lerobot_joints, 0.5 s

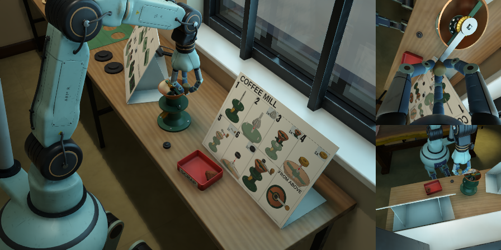R joints 7 6 99 2 64 3, 435 -48 222, 1 1 -100, 98 -19 1, 21, tips 0 -17 146, 17 10 146, -17 10 146. Torso joints 155. Camera -315 -752 988, 54 50 -67, 68 -74 -1
{"j1.pos": 7.1, "j2.pos": 5.6, "j3.pos": 98.8, "j4.pos": 2.4, "j5.pos": 63.9, "j6.pos": 2.9, "grip.pos": 15, "thumb_x.pos": 0.0, "thumb_y.pos": -16.5, "thumb_z.pos": 146.0, "index_x.pos": 17.2, "index_y.pos": 10.3, "index_z.pos": 145.8, "middle_x.pos": -16.8, "middle_y.pos": 9.9, "middle_z.pos": 145.9, "t1.pos": 155.0}

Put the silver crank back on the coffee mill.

{"j1.pos": 6.8, "j2.pos": 5.8, "j3.pos": 99.2, "j4.pos": 2.4, "j5.pos": 63.2, "j6.pos": 3.1, "grip.pos": 5, "thumb_x.pos": 0.0, "thumb_y.pos": -1.8, "thumb_z.pos": 138.2, "index_x.pos": -2.0, "index_y.pos": -1.5, "index_z.pos": 134.7, "middle_x.pos": 2.0, "middle_y.pos": -1.5, "middle_z.pos": 134.9, "t1.pos": 155.0}
